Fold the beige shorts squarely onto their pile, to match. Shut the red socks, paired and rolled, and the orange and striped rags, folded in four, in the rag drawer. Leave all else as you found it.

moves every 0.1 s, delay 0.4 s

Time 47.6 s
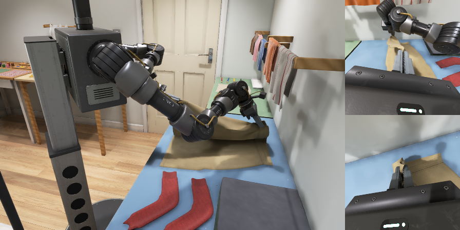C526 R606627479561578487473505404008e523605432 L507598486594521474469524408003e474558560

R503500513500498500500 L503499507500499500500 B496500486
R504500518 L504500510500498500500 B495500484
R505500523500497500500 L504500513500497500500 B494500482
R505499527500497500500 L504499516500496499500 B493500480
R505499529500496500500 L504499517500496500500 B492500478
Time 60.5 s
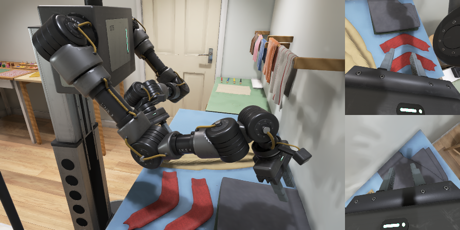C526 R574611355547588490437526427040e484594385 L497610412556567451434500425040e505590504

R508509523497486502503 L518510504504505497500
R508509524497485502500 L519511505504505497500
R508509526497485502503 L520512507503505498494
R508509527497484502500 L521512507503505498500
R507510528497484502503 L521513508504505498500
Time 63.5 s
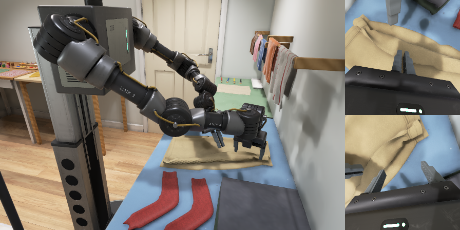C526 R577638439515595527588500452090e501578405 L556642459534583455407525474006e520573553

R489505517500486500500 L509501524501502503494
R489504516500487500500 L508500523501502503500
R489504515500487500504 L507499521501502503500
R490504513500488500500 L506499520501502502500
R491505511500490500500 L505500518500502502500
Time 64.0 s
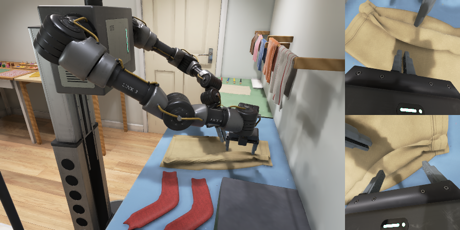C526 R572641448508595530597500475096e503576408 L561643471529585456405522479006e520570559

R494510507500494500500 L503509512
R498516503 L501519505
R500517500 L499522500e498508494
R500515499500500500500 L500519499
R500512499 L500514500
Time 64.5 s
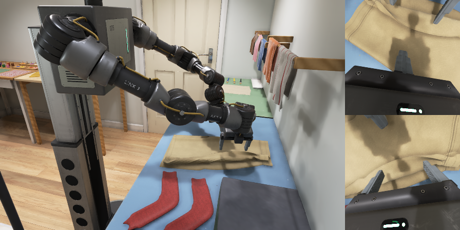C526 R567644456501595531600500497100e504573412 L565643483524587456403517483000e519567565

R500510500 L499511500
R500507500 L500508500
R500506500 L500506500
L500503500
hold
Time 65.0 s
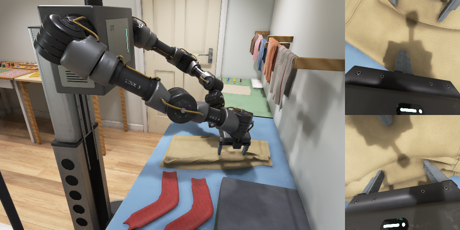C526 R566651456500595531600500498100e504572413 L565652483523587456403517483000e518570563

hold
hold
R500500494
R501500488
R502501484
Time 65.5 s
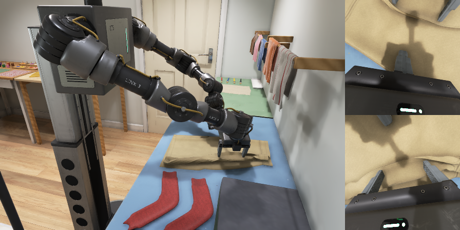C526 R566653456501595531600500498100e505572413 L565654483523587456403517483000e518571562

R502501484
R501500484
R501500484
R501501484
R501501484
R502500483
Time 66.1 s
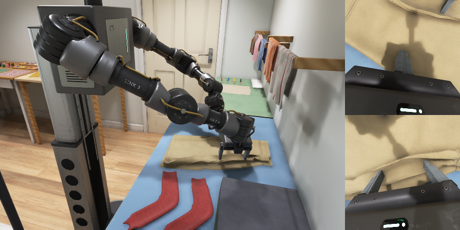C526 R567653450501595531600500498100e505573409 L565654483523587456403517483000e518571563

R502500484
R501500485
R501501484
R501501484
R501500484
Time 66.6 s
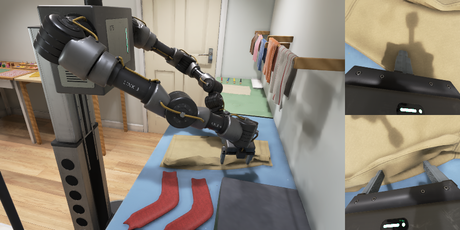C526 R567654443501595531600500498100e505573405 L565654483523587456403517483000e518571563

R501501484
R501501483
R501501484
R501500484
R501500484
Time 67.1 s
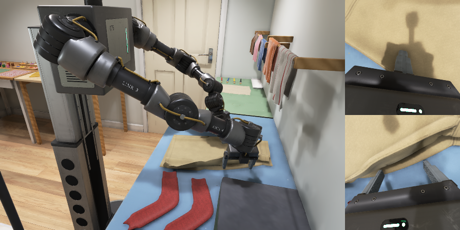C526 R568654435501595531600500498100e505573400 L565654483523587456403517483000e518571563

R502501485
R501501490
hold
hold
hold
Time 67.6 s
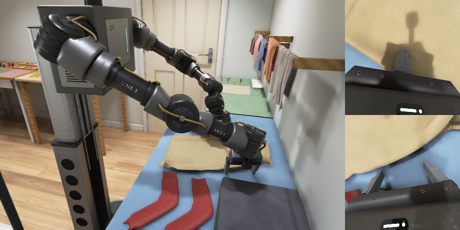C526 R568654427501595531600500498100e505572396 L565654483523587456403517483000e518571563

R495490502498503498495
R487480504496505496500
R481476505494506495488e474534493
R481481505495506494500 L499501500501500500500
R483487506496506494500e474530513
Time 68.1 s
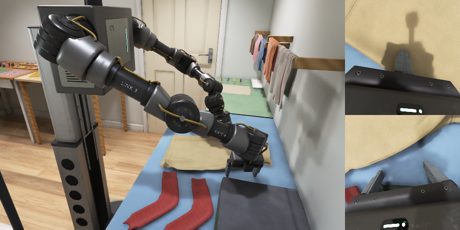C526 R569654425501595531600500498100e506572394 L565654483523587456403517483000e518571563

R486489508496506493500e466537540 L500502500
R482491506495508492493e456540557
R475493504494510491500e450538551
R471494503494510490492e452532528
R472494505496509488500e453528506
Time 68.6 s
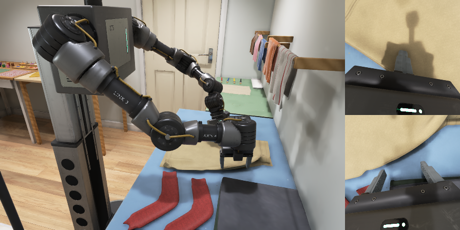C526 R561645427512597523599490489088e494587394 L565654483523587456403517483000e518571562

R473496507498508488492e452528489
R472498509500507489500e453526476
R471499511502504490491e458520468
R471500511504502491500e465514464
R471502511505501494491e469511470
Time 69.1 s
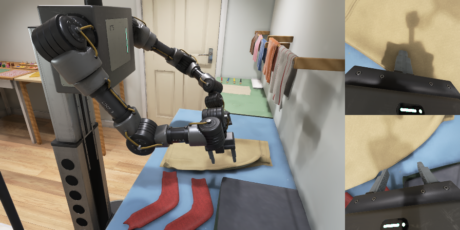C526 R550641429531594512593472476073e472603411 L565654483523587456403517483000e518571562

R470503511506500497500e470508482
R469504512507499500492e468508505
R469504512508498502500e463508536
R475504510506499503500e464506549
R487503505e472502536
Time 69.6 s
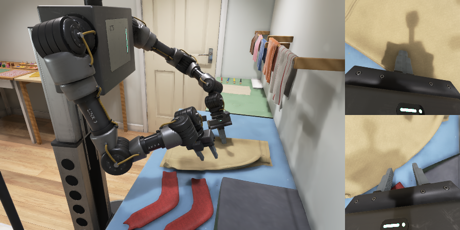C526 R536640434547588512585459468047e452613397 L565654483523587456403517483000e518571562

Re480500516
R500501499500500500500e484500505
Re483500503
R499500500e483500502
Re486500499
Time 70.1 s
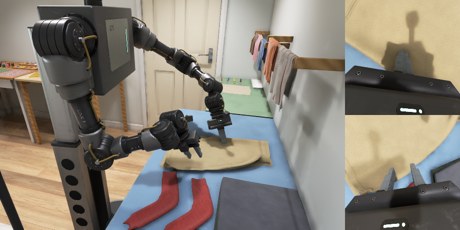C526 R523642439545587521587464466039e436616410 L565654483523587456403518483000e518571562

R500500500500500500500e487500499
Re490500497
hold
R500500500
Re496501496
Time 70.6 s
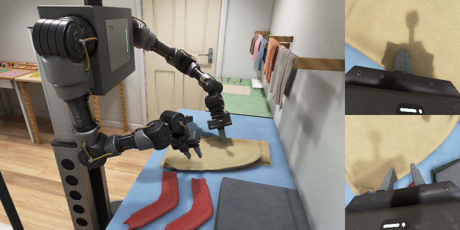C526 R523642439544587522587464466039e430616413 L565654483523587456403517483000e518571562

hold
hold
hold
hold
Re505500502
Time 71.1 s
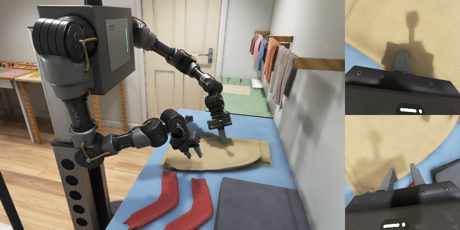C526 R524642438545587522587464466039e427616412 L565654483523587456403517483000e518571562

R495501502501500501492e504499507
R500500500500500500500e501500500 L500500500
Re498500499 L500500500
hold
hold
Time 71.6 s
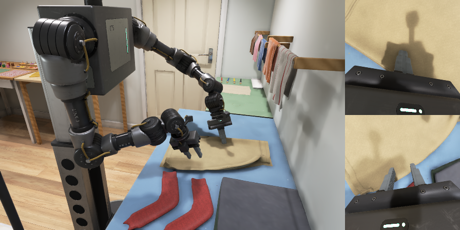C526 R524642439545587522587464466039e427616412 L565654483523587456403517483000e518571562

hold
hold
R501499500
R504496503501500499500
R509491509502500497500
R514484516503500494500
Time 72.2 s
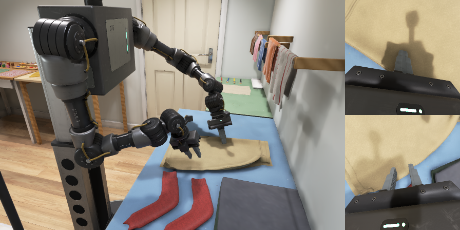C526 R524642439545587522587464466031e427616412 L565654483523587457403517483000e518571562

R518477522504500492500
R519472528505500491500e523500483
R520466535507499489500e529499482
R517464540509497489500e532497481
R512462545511496489500e534494483
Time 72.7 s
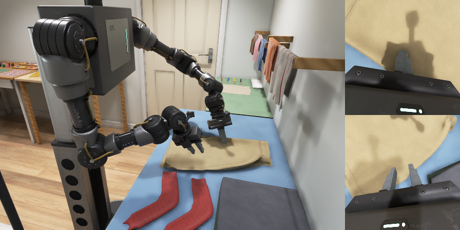C526 R529636444550583525584459464031e431616410 L565654483523587457403517483000e518571562

R505464549512494491500e536492482
R496468551513492493500e539490480
R487474549513491496500e541487478
R478483545512490500500e541484476
R471495538510489504500e541480475
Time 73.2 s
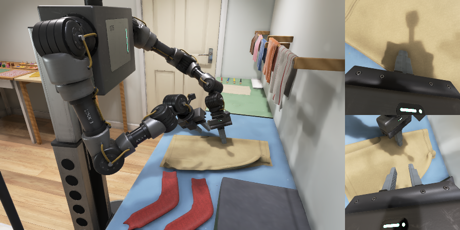C526 R536620462562570536578451461031e444615402 L565654483523587457403517483000e518571562

R465506528508488508500e541476472
R462517516504489512500e541474471
R461525503501491515500e539471472
R463532490497494517500e537469472
R466537478494496518500e534468473
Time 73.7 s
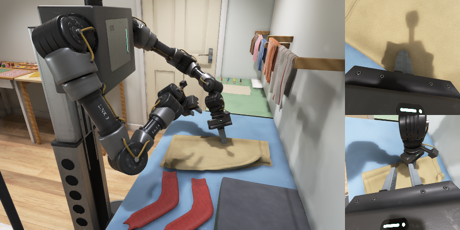C526 R527611483556560558583457465031e464608390 L565654483523587457403517483000e518571562

R469539467491499519500e531467474
R473538458489502518500e527467477
R478535452487504517500e524468479
R483532449486505515500e521470481
R487526450486506513500e518472485
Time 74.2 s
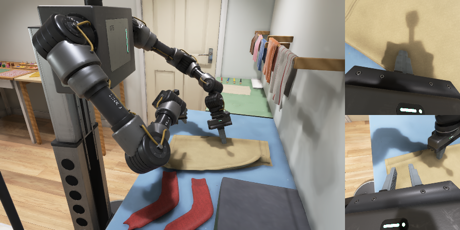C526 R509625480533572561594479474031e482594377 L565654483523587457403517483000e518571562

R490521455488506511500e514476487
R493515462490505508500e510481490
R495511471492504506500e508486494
R497506481494503503500e506491497
hold
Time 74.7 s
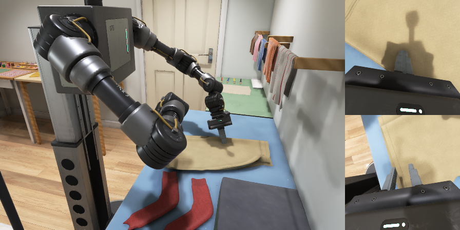C526 R500641457517589542595497469031e492580366 L565654483523587457403517483000e518571562

hold
hold
R499508500500500500490
R498516499500500501484
R497519497
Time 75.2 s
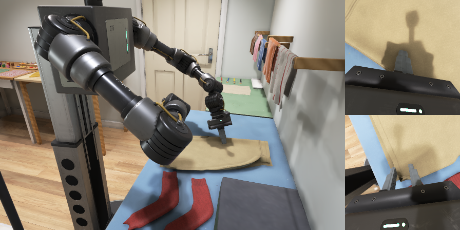C526 R498645447513594532593500464031e495574363 L565654483523587457403517483000e518571562

R496516497500499500497
R496513496
R495509495
R495505493
R494503491
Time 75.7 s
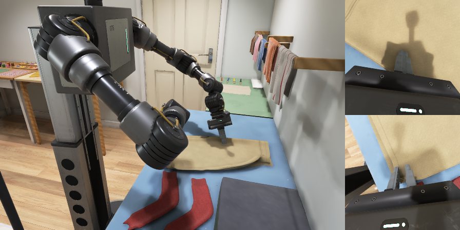C526 R497650446512594532593500464012e492577362 L565654483523587457403517483000e518571562

R493502489
R493501487
R492501486
R492500486
R492500486
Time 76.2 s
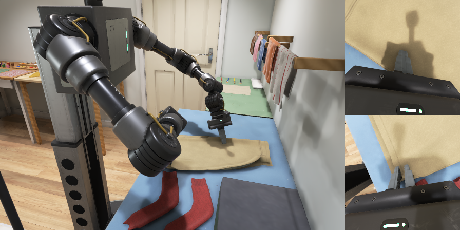C526 R495654443512594532593500464012e488580359 L565654483523587457403517483000e518571562

R492501486
R492501487
R492501487
R494500489
R495499490500500500506
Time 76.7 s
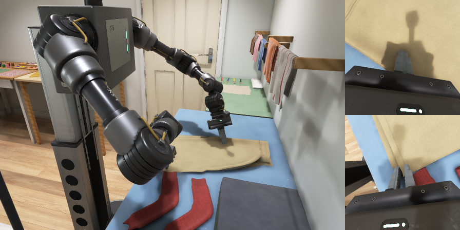C526 R491654436512594532593500464012e483579352 L565654483523587457403517483000e518571562

R499493490e500491491
R502486491500500500518e505486491
R506475492e512480493
R507471492e515478495
R506478494
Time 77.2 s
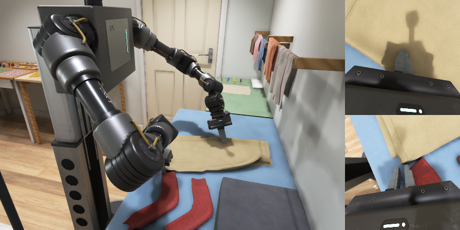C526 R487654430512594532593500464012e478579346 L565654483523587457403517483000e518571562

hold
R500499500
hold
hold
R500498500 L500498500
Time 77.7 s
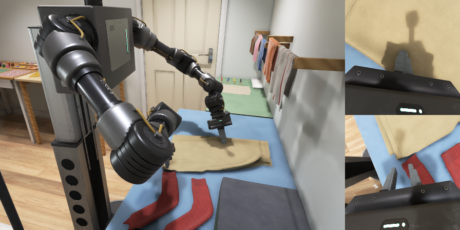C526 R490643427512594532593500464030e483570342 L565654483523587457403517483000e518571562

R500491500e500491500 L500492500e500492500
R500482500e501482501 L500483500e500483500
R500475501e502476501 L500475500e500476501
R500473500e503475501 L499473500e500476501
R500475500e501476500 L500475500e500477501
R500477500e500477500 L501477499e500477500
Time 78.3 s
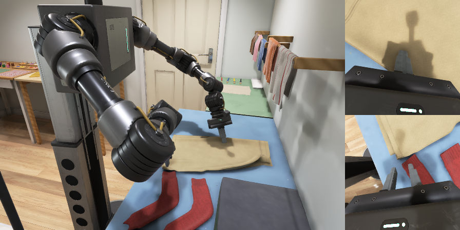C526 R490641427512594532593500464030e483569342 L565652483523587457403517483000e518570563

R500480500e499479500 L501479499e500478499
R500485500e496483500 L500484499e499481498
L499493500
hold
hold
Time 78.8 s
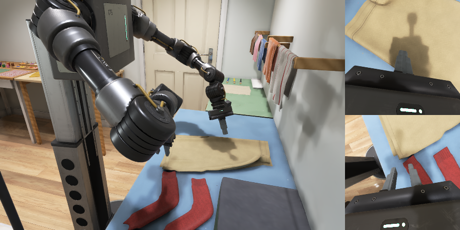C526 R490628427512594532593500464030e484554343 L565638483523587457403517483000e518556563

hold
hold
R515502504497499501510 L497499501504502501514
R530505508495498502520 L493499503508505502529
R540506511493497502500 L492499503510507503500
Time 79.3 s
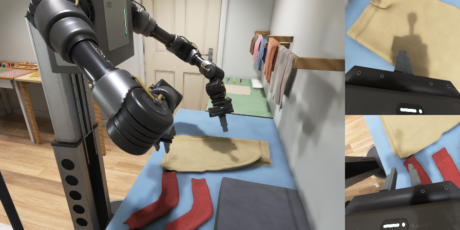C526 R490626427512594532593500464030e483552342 L565637483523587457403517483000e518554562

R540507511493496502525 L493501504510507504535
R540506512493496502500 L493499503510507504500
R540506511493497502510 L491499503510506504521
R538506510493497502500 L491498503510506504500
R539506511493497502510 L492498503511507504515
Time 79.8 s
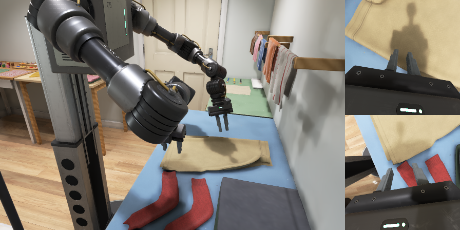C526 R503628430509597525595500468060e494550353 L563637484517592465401515492036e521551558

R539506511493497501500e522488539 L492498503511507503500
R539506511493496501510 L492499504510506503515
R540506510493496501500 L492499504510506504500
R539506510493497502509 L492499503510507504515
R540506510492497501500 L492498502511507503500
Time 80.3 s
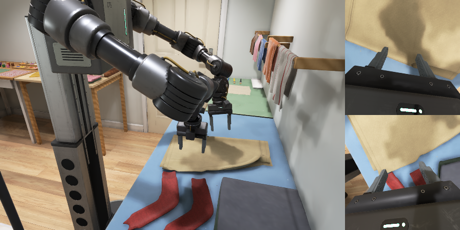C526 R521631436504599515596500473080e503547367 L559636485509597479401510505071e525547551

R537506510493497501500 L492498503510506503500
R524503507 L495498503507504502500
R510500503498499500500
hold
hold
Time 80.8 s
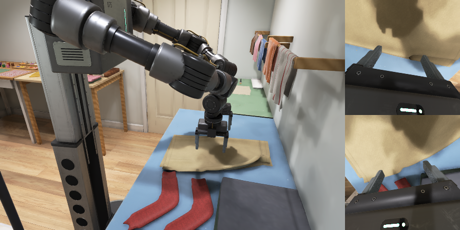C526 R541635441500600503598500479099e511542389 L555636487502600496401503517100e529544542

hold
hold
R500516500500501500500 L501516499
R500530499 L502530498500501500500
R499536499500501500500 L501537498
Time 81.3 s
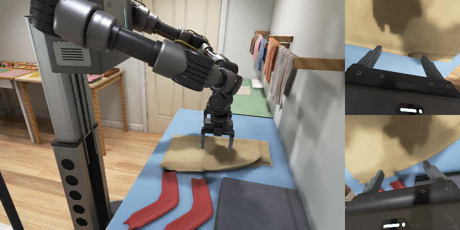C526 R545635442500600500598500481099e513540398 L554635488500600500402500519100e530543538

R500531499 L502531498500501500500
R500526500500501499500 L501526499500501500500
R500521499 L501520499
R500515500500501500500 L500515500
R500511500 L500511500
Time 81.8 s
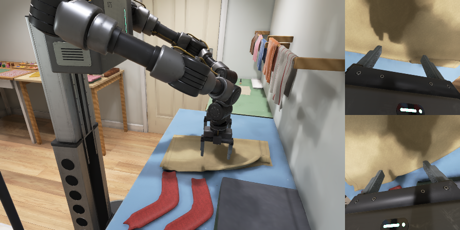C526 R545646442499600500598501479099e510546402 L555646487500600500402500520100e528548534

R500507500 L500508500
R500505500 L500505500
hold
hold
hold
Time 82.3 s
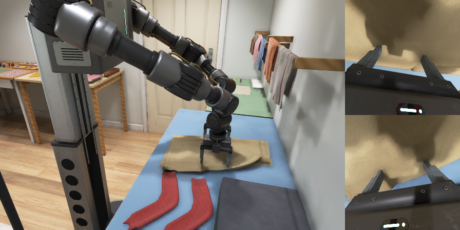C526 R545655442499600500598501478099e507551409 L555655487500600500402500521100e525553529

R500501500500500500493 L500501500500500500493
hold
L500501500500500500493
L500501500500500500497
hold
hold
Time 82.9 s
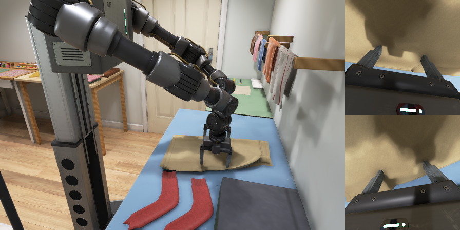C526 R545655442500600500598500478099e507552409 L555655487500600500402500521100e525553529

R500501500500500500493 L500501500500500500495
hold
hold
hold
R500500500500500500493 L500501500500500500493
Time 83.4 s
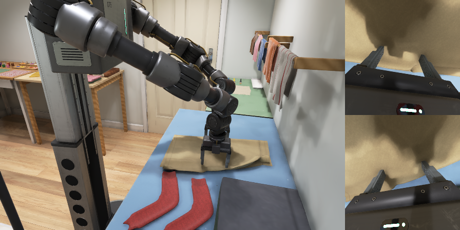C526 R545655442500600500598500478093e507552409 L555655487500600500402500521091e525553529

hold
R500501499500500500497 L500501500500500500497
hold
R500501500500500500495 L500501501500500500495
hold
hold
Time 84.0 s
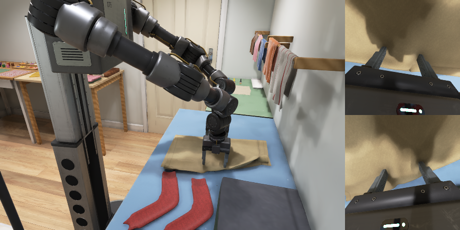C526 R545655442500600500598500478079e507552409 L555655486500600500402500521079e525553529

hold
R500500500500500500493 L500501500500500500492
hold
R501501500500500500497
R501501500
R500501500500500500495 L500501501500500500493
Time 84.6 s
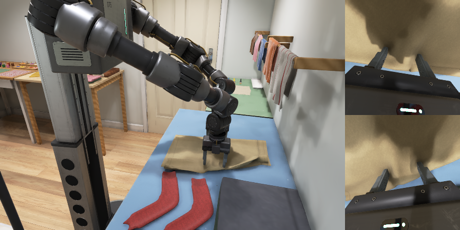C526 R545655442500600500598500478065e507552409 L555655486500600500402500521065e525553529

hold
hold
hold
R500500500500500500493 L500501500500500500492
hold
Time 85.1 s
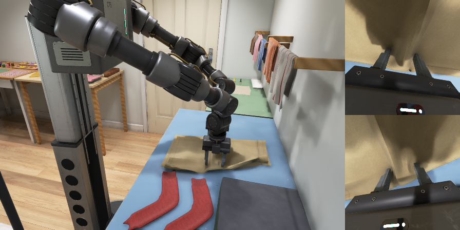C526 R545655442500600500598500478057e507552409 L555655486500600500402500522058e525553529

R500501500500500500497
R500501500500500500490
R500501500500500500495 L501501501500500500493
hold
hold
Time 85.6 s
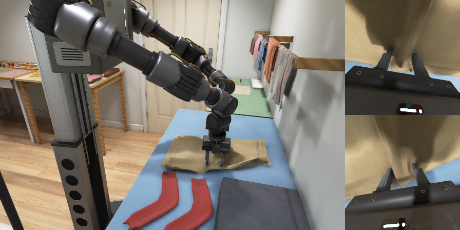C526 R545655442500600500598500478048e507552409 L555655486500600499402500522050e525553529

hold
R500500500500500500493 L500501501500500500492
hold
hold
L500501500
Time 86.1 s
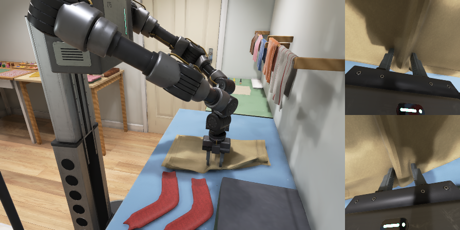C526 R545655442500600500598500478043e507552409 L555655486500600499402500522043e525553529

hold
hold
R501501500500500500493 L500501500500500500493
hold
R500501500500500500497
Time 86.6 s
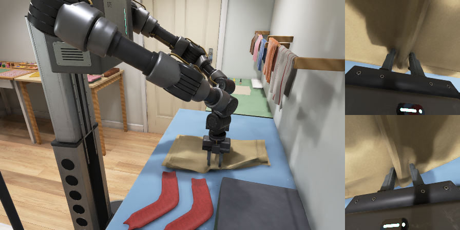C526 R545655442500600500598500478036e507552408 L555655486500600499402500522036e525553529

hold
hold
hold
R500501499500500500495 L500501501500500500492
hold
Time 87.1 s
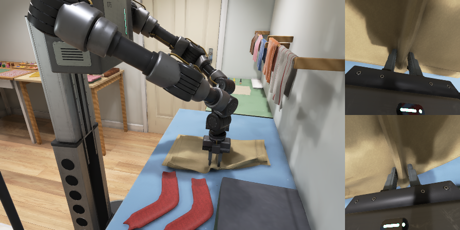C526 R545655442500600500598500478026e507552409 L555655486500600499402500522029e525553529

hold
hold
R500500500500500500493 L500501501501500500493
hold
R500501500500500500497
hold
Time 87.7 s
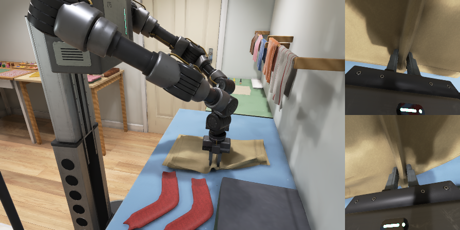C526 R545655442500600500598500478021e507552409 L555655486500600499402500522022e525553529

R500501500500500500496 L501501500500500500493
hold
hold
hold
R500500500499500500495 L501502501500500500494
